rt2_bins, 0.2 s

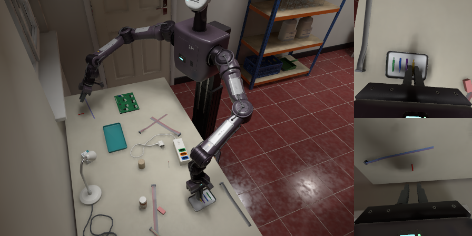R 641 -444 126, 47 -15 -87, 31 95 0, 20. L 508 523 47, 5 26 -97, 98 -20 0, 5. Base. Camera 1019 870 1178, -49 -52 -70, -75 66 4

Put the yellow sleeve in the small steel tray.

0 128 128 128 128 128 128 209 128 128 117 128 129 126 255 128 128 128
